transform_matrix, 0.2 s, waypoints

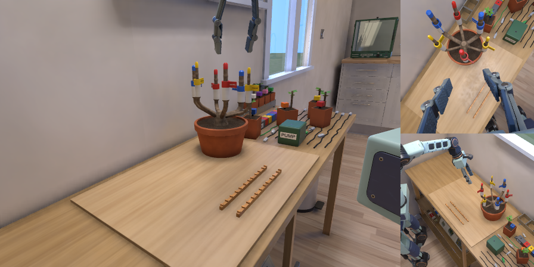R 537 49 374, 37 -10 -92, -26 -96 0, 70. Camera -50 416 376, 86 -38 -33, -42 -91 -4
matrix: 0.891 -0.264 0.370 0.537 -0.242 -0.965 -0.104 0.049 0.385 0.003 -0.923 0.374; gripper: 0.070

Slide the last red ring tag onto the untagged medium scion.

matrix: 0.893 -0.264 0.365 0.533 -0.243 -0.965 -0.103 0.050 0.380 0.004 -0.925 0.376
